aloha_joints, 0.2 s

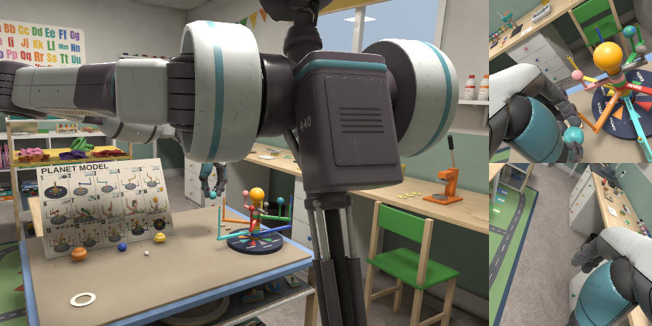R joints 98 54 -62 82 -116 70 -155, 884 -410 352, 1 0 -100, 100 0 1, 119, tips 21 -14 152, 30 130 154, 6 130 155. L joints 112 52 -105 119 74 -40 13, 612 69 193, 0 0 -100, -50 87 0, 19, tips 21 -37 153, 34 -76 155, 9 -76 154. Torso joints 486. Camera -546 316 536, 94 -29 -20, -29 -96 3
[1.961, 0.900, -1.841, 2.080, 1.296, -0.704, 0.228, 0.16, 0.021, -0.037, 0.153, 0.034, -0.076, 0.155, 0.009, -0.076, 0.154, 1.704, 0.935, -1.083, 1.423, -2.033, 1.226, -2.704, 1.00, 0.021, -0.014, 0.152, 0.030, 0.130, 0.154, 0.006, 0.130, 0.155, 0.486]

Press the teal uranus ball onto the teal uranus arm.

[1.967, 0.949, -1.842, 2.220, 1.207, -0.743, 0.350, 0.04, 0.022, -0.046, 0.151, 0.033, -0.072, 0.153, 0.009, -0.072, 0.152, 1.703, 0.933, -1.084, 1.420, -2.034, 1.225, -2.705, 1.00, 0.021, -0.014, 0.152, 0.030, 0.130, 0.154, 0.006, 0.130, 0.155, 0.486]
